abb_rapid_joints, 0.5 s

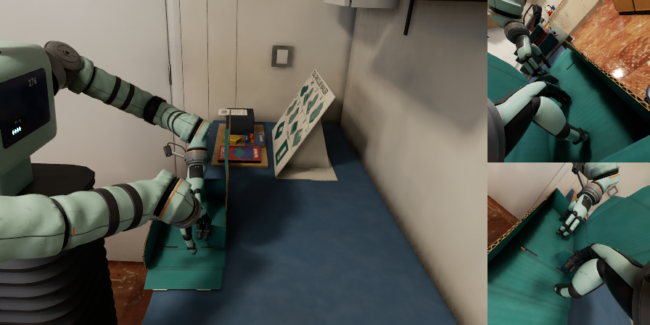R joints 65 62 -73 104 102 -42 -16, 477 -133 900, 11 4 -99, 28 96 7, 31, tips 12 17 104, 18 61 105, 4 61 105. L joints 50 38 -50 100 92 -73 -3, 445 36 874, 1 -1 -100, -17 98 -1, 62, tips 13 -2 104, 17 -77 105, 3 -77 105. Torso joints 268. Base. Camera 578 -764 1382, -1 91 -42, 100 2 2
T_ROB_R: MoveAbsJ [65.2,62.5,-72.8,104.2,101.8,-41.9,-16.2], vmax, fine, tool0;
T_ROB_R: g_MoveTo 31.5;
T_ROB_R: Set_thumb [12.3,16.9,104.4];
T_ROB_R: Set_index [17.7,60.9,105.1];
T_ROB_R: Set_middle [3.5,61.2,105.5];
T_ROB_L: MoveAbsJ [50.4,37.7,-50.2,99.6,92.3,-73.0,-2.7], vmax, fine, tool0;
T_ROB_L: g_MoveTo 62.2;
T_ROB_L: Set_thumb [12.6,-1.8,104.4];
T_ROB_L: Set_index [17.1,-76.6,104.8];
T_ROB_L: Set_middle [3.1,-76.6,104.9];
Set_torso [268.1];
Set_base [0.0,0.0,0.0];

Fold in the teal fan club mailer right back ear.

T_ROB_R: MoveAbsJ [70.0,55.0,-75.1,109.1,69.7,-49.3,22.9], vmax, fine, tool0;
T_ROB_R: g_MoveTo 32.4;
T_ROB_R: Set_thumb [12.4,16.8,104.4];
T_ROB_R: Set_index [17.6,61.2,105.7];
T_ROB_R: Set_middle [3.6,61.8,105.6];
T_ROB_L: MoveAbsJ [50.1,36.9,-50.9,98.1,91.4,-72.8,-2.8], vmax, fine, tool0;
T_ROB_L: g_MoveTo 58.3;
T_ROB_L: Set_thumb [16.7,-8.4,104.9];
T_ROB_L: Set_index [17.0,-75.7,105.1];
T_ROB_L: Set_middle [-0.9,-82.7,107.9];
Set_base [0.1,0.0,0.0];
